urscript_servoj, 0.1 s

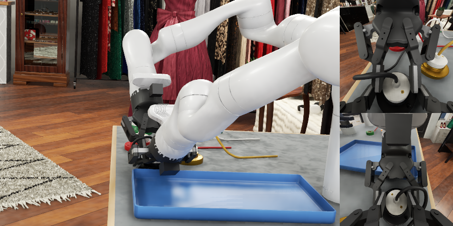R joints -80 83 -68 76 26 84 112, 415 -540 49, 0 79 -62, 100 2 2, 44. L joints 55 83 -17 36 -47 19 78, 415 -525 20, 3 -83 -56, -100 -3 0, 74. Camera 695 615 380, -25 -94 -21, -97 25 7
servoj([-1.4034, 1.4553, -1.1799, 1.3272, 0.4546, 1.4645, 1.9581]) # right
rq_move(124) # right
servoj([0.9650, 1.4532, -0.3005, 0.6367, -0.8267, 0.3355, 1.3644]) # left
rq_move(35) # left

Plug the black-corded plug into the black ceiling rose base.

servoj([-1.4057, 1.4702, -1.1670, 1.3329, 0.4712, 1.4411, 1.9625]) # right
rq_move(151) # right
servoj([0.9662, 1.4514, -0.3011, 0.6414, -0.8288, 0.3282, 1.3626]) # left
rq_move(64) # left
